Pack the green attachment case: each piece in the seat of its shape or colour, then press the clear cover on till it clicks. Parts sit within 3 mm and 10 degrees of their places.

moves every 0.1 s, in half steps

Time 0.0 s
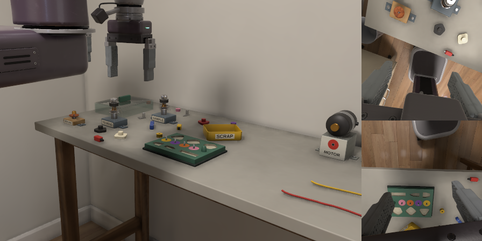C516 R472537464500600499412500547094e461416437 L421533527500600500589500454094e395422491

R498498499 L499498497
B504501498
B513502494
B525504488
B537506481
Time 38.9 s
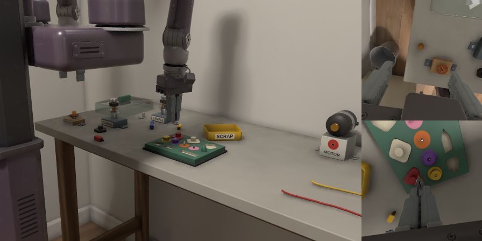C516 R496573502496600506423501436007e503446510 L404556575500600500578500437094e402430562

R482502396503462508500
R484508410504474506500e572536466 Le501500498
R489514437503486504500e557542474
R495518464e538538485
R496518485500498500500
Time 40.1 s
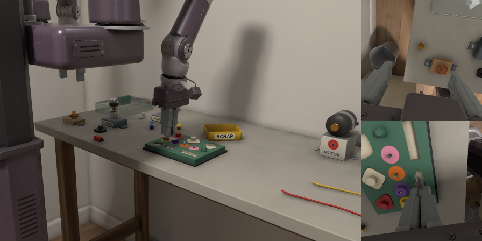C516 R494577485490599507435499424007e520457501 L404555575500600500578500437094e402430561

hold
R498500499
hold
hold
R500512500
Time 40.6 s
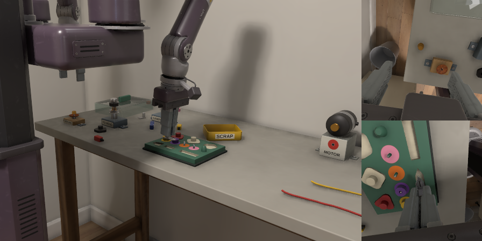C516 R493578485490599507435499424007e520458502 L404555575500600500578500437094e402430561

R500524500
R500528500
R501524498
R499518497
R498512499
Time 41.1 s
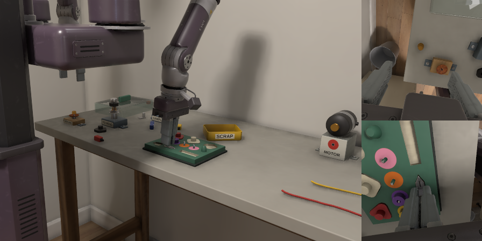C516 R494584485490599507435499424007e521465503 L404555575500600500578500437094e402430561

R498506499
hold
hold
R501500498 L498514499500498500482
R499502497500500500510 L498532499500494500460
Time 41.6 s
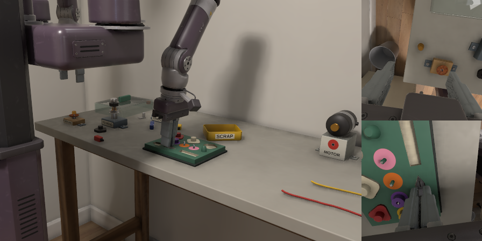C516 R494585485490599507435499424011e521466503 L404558575500600500579500438071e402431562

R499502497500500500508 L498552499500486500460
R500498500 L497566496500482500485
R500478500 L495562496502484501500
R502456496500500500503 L497550496502486501500
R513434486498500499500 L496532498
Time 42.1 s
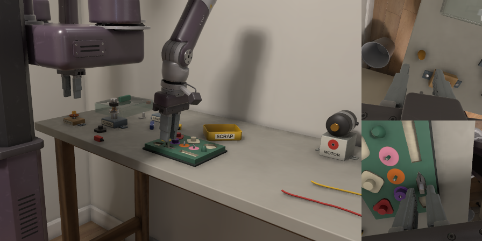C516 R494579485490599507435499424018e521461502 L404573575499600500586500449041e403445570

R530420479497500496506 L499516497
R552424465495500496500e504396413 L499504497e501506516
R571436455495500497505e509406391 Le501502516
R585448448495500497500e513426391
R592458445495500497506e516444403 L501498498
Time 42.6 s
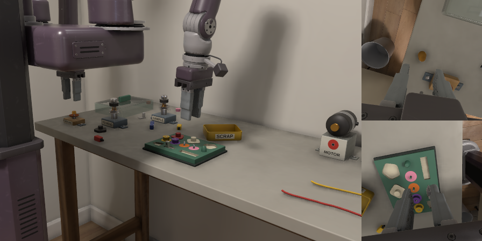C516 R511562475493600504436499424036e523437480 L403574575500600500586500449041e403447573

R595470442493500496500e514462416
R592476445493500496505
R569484458
R544488475
R531490482496500498500
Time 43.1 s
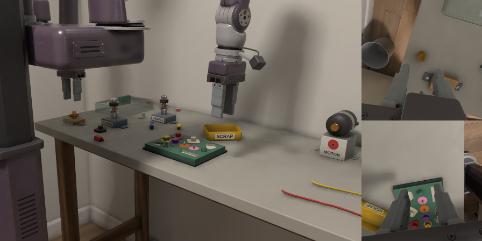C516 R528558465495600501436497424040e529431464 L404574575499600500586500449041e403448574

R530492484
R528492483
R527492482499502497500
R529492481
R552488470
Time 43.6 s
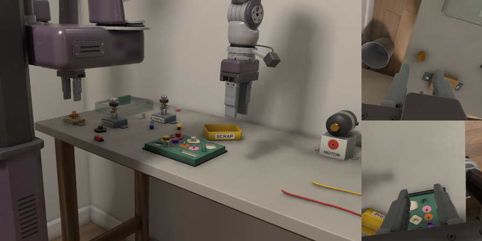C516 R536557460497600499435497424040e531430460 L404574575499600500586500449041e403447573

R577484455500500500500e503498457
R597480447503500499500e496502449
R597480447
R597478443500500496500
R592486445
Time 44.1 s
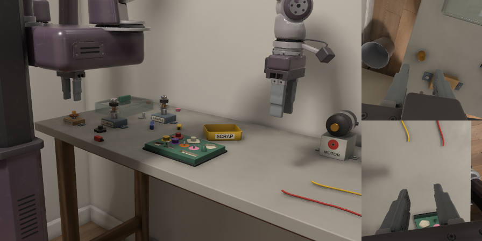C516 R561552447498600500435499424040e532431449 L404574575499600500586500449041e403447573

R582494451500500496500
R567504459
R542510474
R520514487
hold
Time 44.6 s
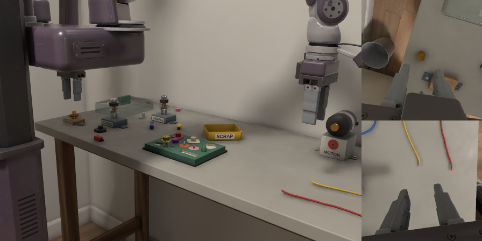C516 R574554439499600501435500424040e537438443 L404574575499600500586501449041e403447573

R498502499
R496498498498500499500
hold
hold
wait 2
R497498501 L497500501
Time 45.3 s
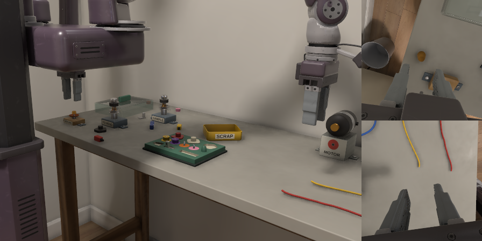C516 R574554439499600500435500424040e537438443 L404574575499600500586501449041e404447573

hold
R496498500
hold
hold
hold
L498512504
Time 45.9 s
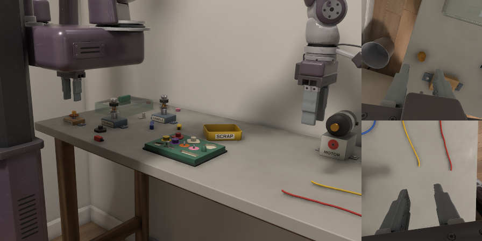C516 R574554439499600500435500424040e537438444 L404575575499600500586501449041e403448573

L499528506
L500544504
L499552502501500498500
L499546502
L497534501
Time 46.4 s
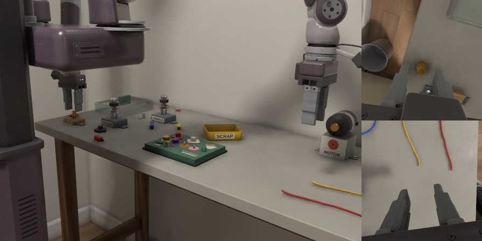C516 R574554440499600500435500424040e537438444 L404586577500600500586500449041e404459577

R498498499 L498522499
L498514499
L498506499
hold
L498500499
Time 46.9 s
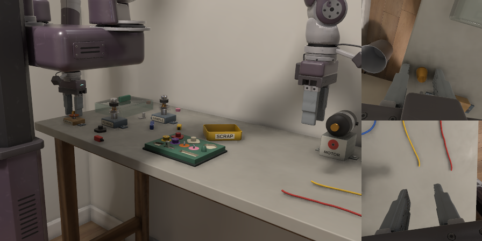C516 R574554440499600500435500424040e537438444 L404589577500600500586500449041e404462578

L498500499500500500460
hold
hold
hold
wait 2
L499478497
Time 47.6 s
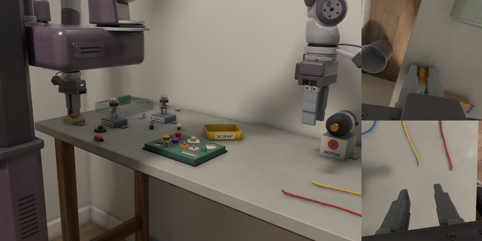C516 R574554440499600500435500424040e537438444 L404589577500600500586500449017e404463578

L504456493
L519442474
L537442451
L556454431500502500500
L565468421498504499500
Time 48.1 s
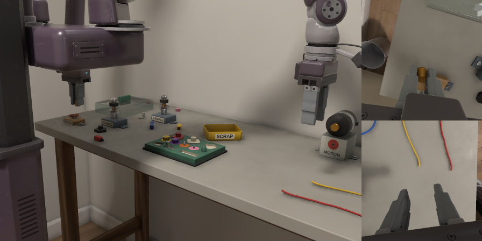C516 R574554439500600500435500424040e537438444 L412577568499600501586501449017e413450571

L569482413498504499500
L569490413499504497500
L569494413499504497500
L569496413499504497500
L572496413498506499500
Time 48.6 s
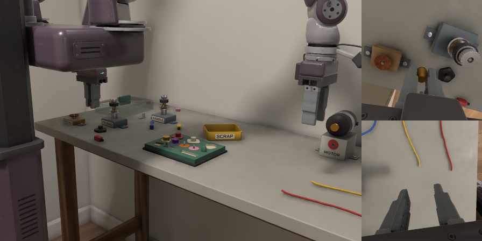C516 R574554439500600500435500424040e537438444 L431574546499600501584501446017e439448553

L572496415
L575496419497504496500
L577498420497504496500
L580498423498506499500
L582496424498506499500
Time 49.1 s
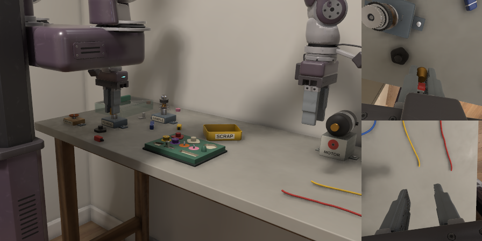C516 R574554439500600500435500424040e537438444 L452573524499600501582501443017e456446524

L585496426
Re501504498 L586496428498504499500e526500428
L587496431498506499500e524504436
L591496433
L594494435501504498500
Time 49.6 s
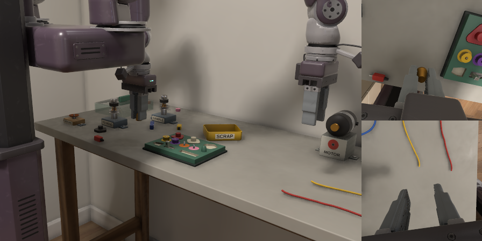C516 R574555439499600500435500424040e537438444 L476572506499600500580501440017e462447506

L594496435499504497500
L593496436499504497500
L593496436498506499500
L593496436
L592500438499504497500
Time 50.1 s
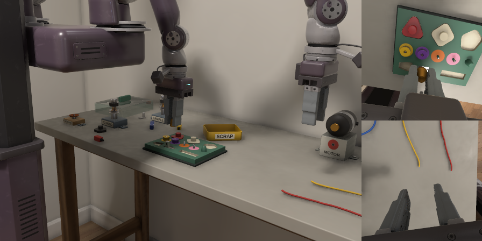C516 R574554439500600500435500424040e537438444 L501572489499600500577501436017e467454496

L585504444
L573510451
L550516466
L528518480
L511516492
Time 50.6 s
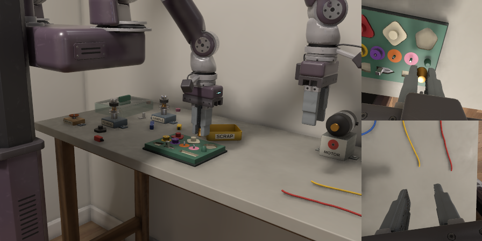C516 R574555439499600500435500424040e537438444 L518575479500600500577500436017e471467491

L502512496
L498506499
hold
hold
hold
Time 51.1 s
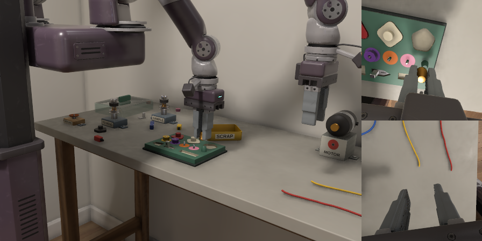C516 R574554439499600500435500424040e537438444 L518577478500600500577500436017e471469490

L502508496
L505518494
L503520495
L499516497
L498514499
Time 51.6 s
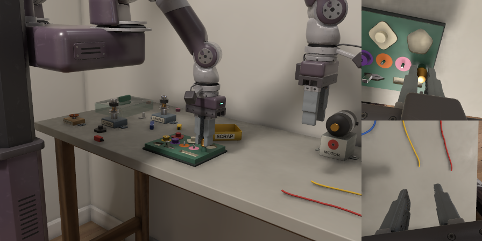C516 R574555439499600500435500424040e537438444 L519581477500600500577500436017e472474490

L498510499
L497504501
hold
hold
hold
L496504498
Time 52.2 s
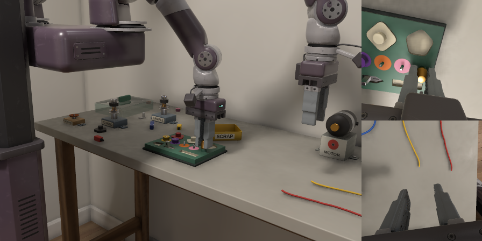C516 R574554439499600500435500424040e537438444 L519582477500600500577500436017e472475490

L496510498
L498512499
L498506499500502500510
L497502501500502500509
L497496501500500500500
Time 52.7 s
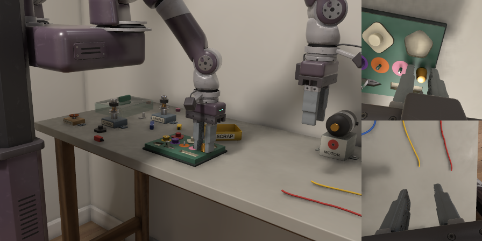C516 R574554439499600500435500424040e537438444 L519585477500600500576500435026e472478490

L497478501
L496454503
L490434520
L483422539
L477430566501500498503
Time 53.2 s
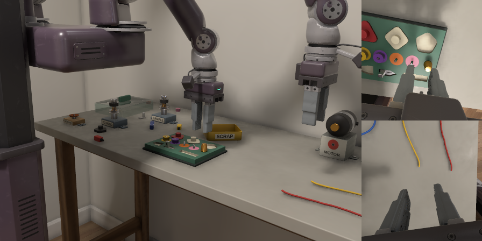C516 R574555439499600500435500424040e537438444 L517570483501600500576499435027e471465492

L470446588503500499505
L465466603503500499500
L464478607505500498500
L463486609505500498500
L464492607505500498504
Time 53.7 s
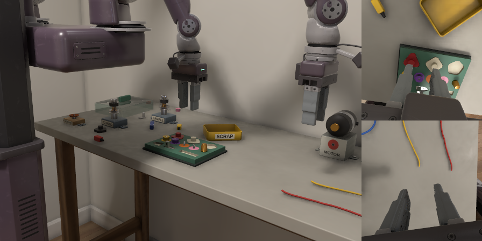C516 R574554440499600500435500424040e537438444 L510564507503600502576499435031e467450507

L463496609
L464496609504500497503
L464498609506500496500
L464498611506500496500
L462498610505500498500
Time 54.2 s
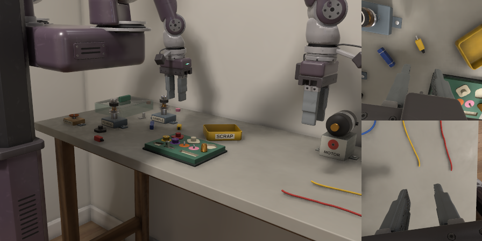C516 R574554439499600500435500424040e537438444 L499563539506600506576499435038e462446525

L463496609505500498504
L464496609506500496500
L464498609
L464498609504500497500
L465496612504500495500
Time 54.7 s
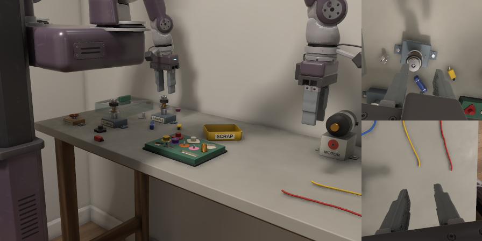C516 R574554439499600500435500424040e537438444 L490563567508599509576499435042e455446543

L465496612506500496500
L464498611505500498500
L464498609505500498500
L464496609506500496500
L463498609506500496500
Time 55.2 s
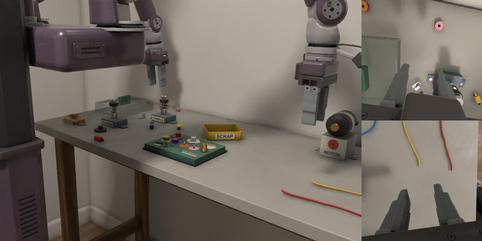C516 R574554439499600500435500424040e537438444 L481562596511599513576500435042e446449558

L464498611504500495500
L464502611504500495500
L464506611
L464516609505500498500
L466528601
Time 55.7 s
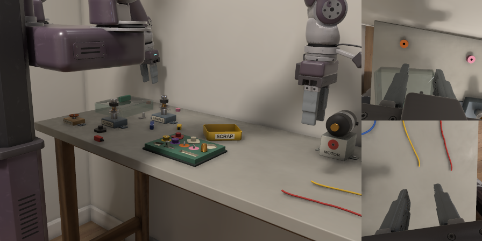C516 R574554439499600500435500424040e537438444 L471565624513598515576500435042e437458572

L472544580
L479552557504498497500
L487542531
L494526513503500499500
L496512503
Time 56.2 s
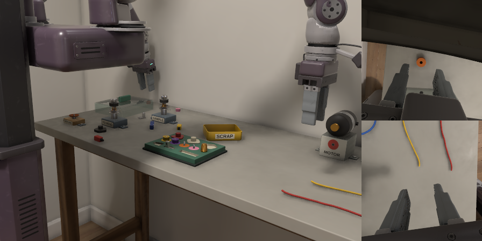C516 R574554440499600500435500424040e537438444 L468575635514598516576500435042e433474579

hold
hold
hold
L501512503
L503526504
L503540504
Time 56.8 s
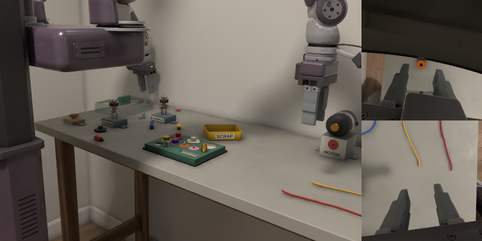C516 R574554439499600500435500424040e537438444 L468578635514598516576500435042e434478579

L501548503
L499544502
L499534502
L498522499
L496514498
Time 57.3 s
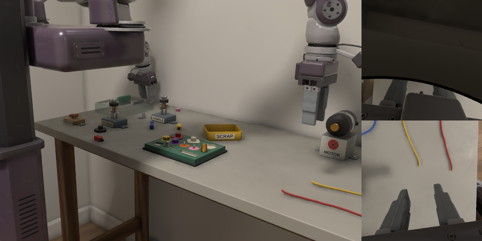C516 R574554440499600500435500424040e537438444 L469588636514598516576500435042e434489579

L498506499
hold
hold
L497498501500500500460
L498498499500500500460
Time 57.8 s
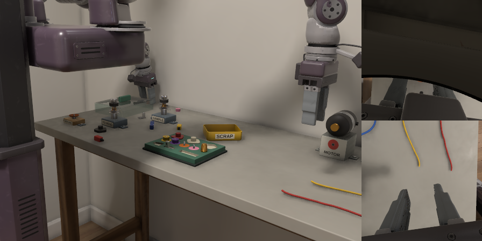C516 R574554439499600500435500424040e537438444 L469589636514598516576500435042e434491578

L496498498500500500462
L496498498
hold
hold
L498476499
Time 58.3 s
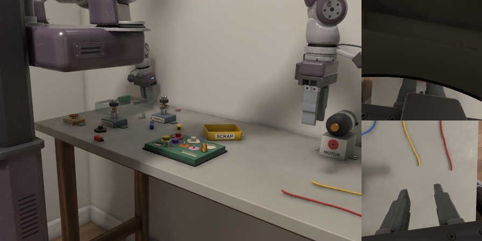C516 R574554439499600500435500424040e537438444 L469589636514598516576500435019e434490578

L499456493
L498442468
L497442438501500503500
L498452412
L500468395
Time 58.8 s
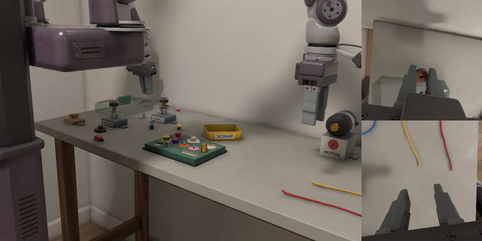C516 R574554439499600500435500424040e537438444 L469576622513597518576502435019e436469575

L499484388
L500492386
Re500500500 L500496386496500498500e527456462
L500498386
L500498386495500497500
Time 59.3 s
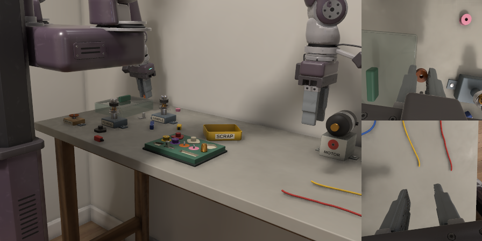C516 R574555439499600500435500424040e537438444 L470574593514598517576500435019e443455564

L501498385495500497500
L501498383495500497500
L506498383495500497500
L510498385495500497500
Re501502498 L514498384492502498500e541490438
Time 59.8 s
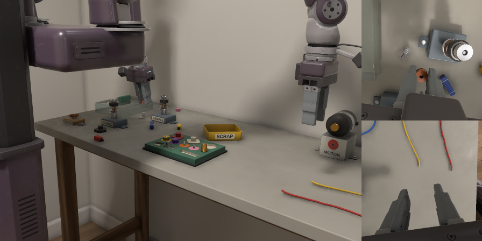C516 R574555439499600500435500424040e537438444 L472574563517598513577496436019e451449550

L518500386492502498500
L521500388489500499500
L527498391489500499500
L531498391490502502500
L535498392492502503500
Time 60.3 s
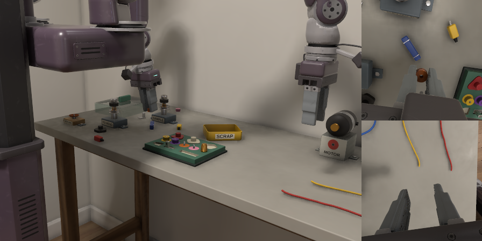C516 R574554439499600500435500424040e537438444 L480573534516599506576491436019e460448531

L538498394492500503500
L545498395491500505500
L548498397493500505500
L553496401496500505500
L553498401496500505500
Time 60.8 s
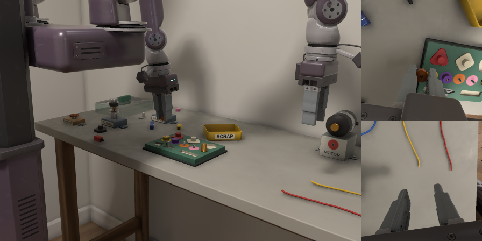C516 R574554439499600500435500424040e537438444 L493573508512599500576491436019e465449511

L554500402498500504500
L551502409
L541506429509500500500
L530510452518500495500
L520514472523500494500
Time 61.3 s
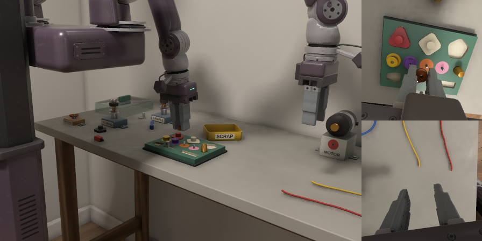C516 R574555439499600500435500424040e537438444 L505575490511599508577497436019e467455494

L515516483521500493500
L509514491
L501512498504500497500
L497506501
hold
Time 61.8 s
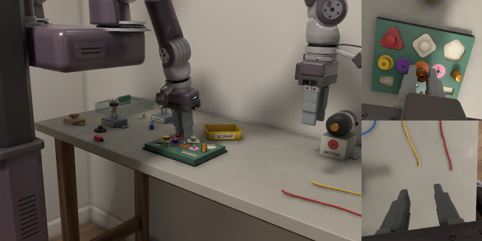C516 R574554439499600500435500424040e537438444 L507578488514598516577500436019e467461489

hold
L498508499
L497518501
L497520501
L497516501
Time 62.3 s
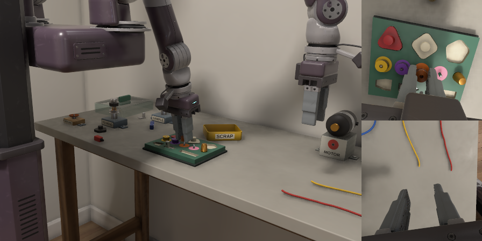C516 R574555439499600500435500424040e537438444 L507582489513598516577500436019e467464489

L498508499
hold
hold
L498504499
L498510499
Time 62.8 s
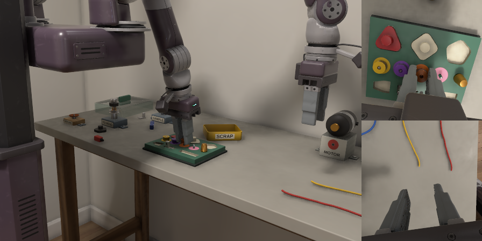C516 R574554439499600500435500424040e537438444 L507583488514598516577500436019e468465488

L497512501
L497508501501500498510
L498502499501500498508
hold
hold
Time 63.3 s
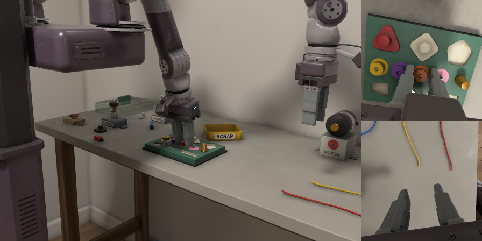C516 R574554439499600500435500424040e537438444 L507585488514598516577500436027e468467488

L497494501
L496478500
L493460501497500501500
L482456505486500506500
L471462510476500508503
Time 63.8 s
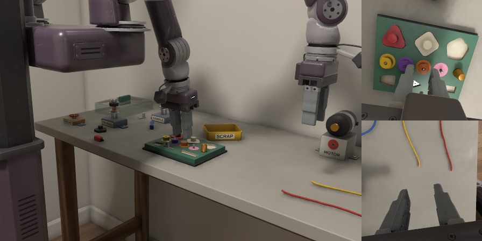C516 R574554439499600500435500424040e537438444 L505578489512599510577497436027e467460490

L459468520474498507500
L445474531482496505500
L426480546491496505503
Re500502500 L409484558498494504506e492462539
Re501504498 L402488564501492503500e499466539
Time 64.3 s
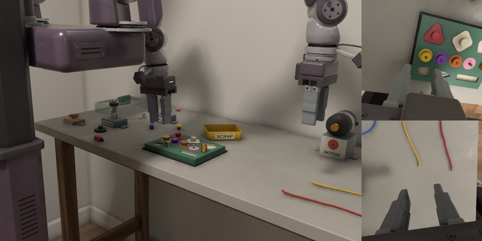C516 R574554439499600500435500424040e537438444 L487572500509600499579493440036e465448501

L400490563501492503500e494476544
Re501502498 L401492565502492505500e494484548
L401492565502492505500
L400494563502490505500
L400494563502492505503
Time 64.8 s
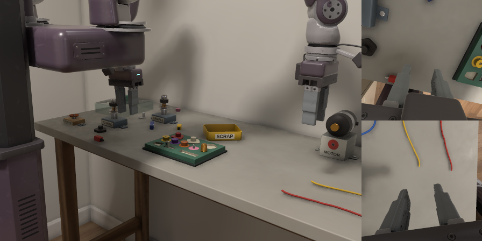C516 R574554439499600500435500424040e537438444 L461570516505600500584496446037e463444515

L400496565501492507500
L400498563501492507500
L411504555501494507500
L428512543500496504500
L454516526
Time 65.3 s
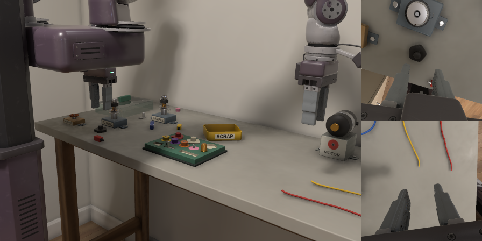C516 R574554440499600500435500424040e537438444 L439572530501600499587499450039e457447538

L478516514
L491510505
hold
hold
hold
